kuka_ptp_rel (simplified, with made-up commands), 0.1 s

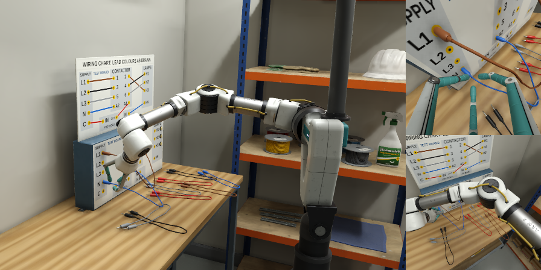R joints 100 16 -111 70 -120 86 62, 747 -174 961, 46 -53 -71, -86 -9 -50, 26, tips 0 -18 199, 18 10 200, -18 10 200. Torso joints 364. Base. Camera 269 1229 1525, 10 -97 -24, -99 -11 5

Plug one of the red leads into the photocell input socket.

PTP_REL {A1 1.05, A2 0.76, A3 0.29, A4 4.47, A5 0.45, A6 1.84, A7 2.28}
